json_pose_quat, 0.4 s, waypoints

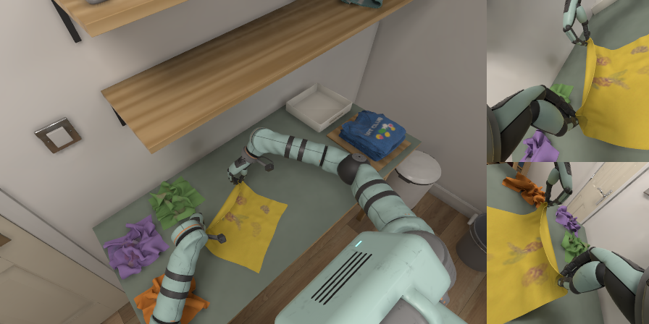R 625 -171 888, 0 0 -100, 42 91 0, 0, tips 14 36 104, 18 49 104, 4 43 105. L 548 40 886, 0 0 -100, -91 42 0, 0, tips 14 -33 103, 18 -44 104, 4 -35 103. Base. Camera 131 127 1720, 52 -34 -78, -62 -78 -7
{"right": {"position": [0.625, -0.171, 0.888], "rotation": [0.001, -0.216, -0.976, 0.002], "gripper": 0.000, "thumb": [0.014, 0.036, 0.104], "index": [0.018, 0.049, 0.104], "middle": [0.004, 0.043, 0.105]}, "left": {"position": [0.548, 0.040, 0.886], "rotation": [0.001, 0.539, -0.842, 0.002], "gripper": 0.000, "thumb": [0.014, -0.033, 0.103], "index": [0.018, -0.044, 0.104], "middle": [0.004, -0.035, 0.103]}, "base": [0.000, 0.000, 0.000]}

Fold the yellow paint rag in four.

{"right": {"position": [0.599, -0.188, 0.884], "rotation": [-0.001, -0.192, -0.981, 0.001], "thumb": [0.015, 0.049, 0.098], "index": [0.017, 0.045, 0.102], "middle": [0.004, 0.038, 0.102]}, "left": {"position": [0.518, 0.021, 0.884], "rotation": [0.001, 0.556, -0.831, 0.002], "gripper": 0.001, "thumb": [0.014, -0.041, 0.100], "index": [0.017, -0.037, 0.102], "middle": [0.004, -0.034, 0.102]}}
